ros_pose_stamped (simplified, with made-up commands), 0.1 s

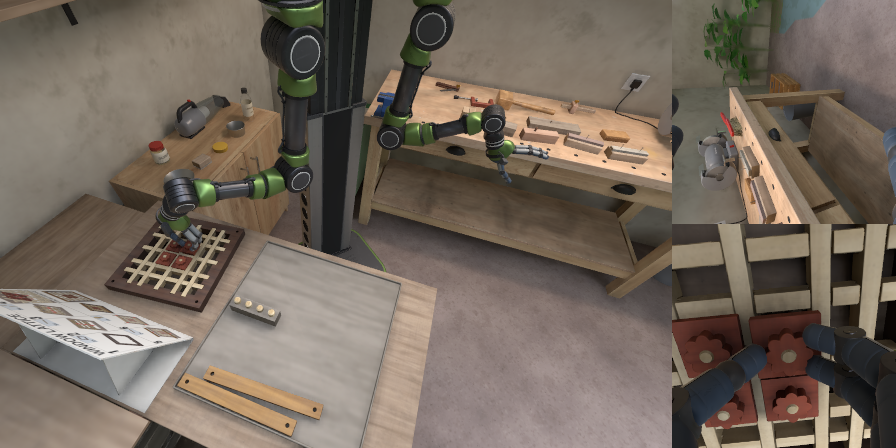R 75 -625 62, 3 4 -100, 67 74 5, 23, tips 0 -20 145, 12 20 146, -12 21 146. L 402 521 188, 66 62 -42, -30 -28 -91, 126, tips 0 75 145, 12 -74 147, -12 -74 147. Base. Camera 835 -545 882, -56 35 -75, 49 87 4
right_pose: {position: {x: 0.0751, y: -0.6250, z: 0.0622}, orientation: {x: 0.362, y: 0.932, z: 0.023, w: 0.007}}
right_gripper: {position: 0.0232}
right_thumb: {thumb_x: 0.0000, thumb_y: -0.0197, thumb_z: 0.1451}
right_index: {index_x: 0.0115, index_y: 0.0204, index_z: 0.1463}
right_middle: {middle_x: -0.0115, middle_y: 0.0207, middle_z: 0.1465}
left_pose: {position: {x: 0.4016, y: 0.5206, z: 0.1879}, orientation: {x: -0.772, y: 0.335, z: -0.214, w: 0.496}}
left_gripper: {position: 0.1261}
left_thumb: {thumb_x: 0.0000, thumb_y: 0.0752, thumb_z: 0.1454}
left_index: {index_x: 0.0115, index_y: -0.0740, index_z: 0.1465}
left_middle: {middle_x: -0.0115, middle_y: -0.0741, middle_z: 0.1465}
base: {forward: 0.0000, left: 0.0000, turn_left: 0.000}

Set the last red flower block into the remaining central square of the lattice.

right_pose: {position: {x: 0.0753, y: -0.6245, z: 0.0558}, orientation: {x: 0.362, y: 0.932, z: 0.023, w: 0.007}}
right_gripper: {position: 0.0087}
right_thumb: {thumb_x: 0.0000, thumb_y: -0.0049, thumb_z: 0.1393}
right_index: {index_x: 0.0115, index_y: 0.0087, index_z: 0.1425}
right_middle: {middle_x: -0.0115, middle_y: 0.0080, middle_z: 0.1426}
left_pose: {position: {x: 0.4017, y: 0.5205, z: 0.1879}, orientation: {x: -0.772, y: 0.335, z: -0.214, w: 0.496}}
left_index: {index_x: 0.0115, index_y: -0.0741, index_z: 0.1465}
base: {forward: -0.0001, left: -0.0001, turn_left: 0.000}
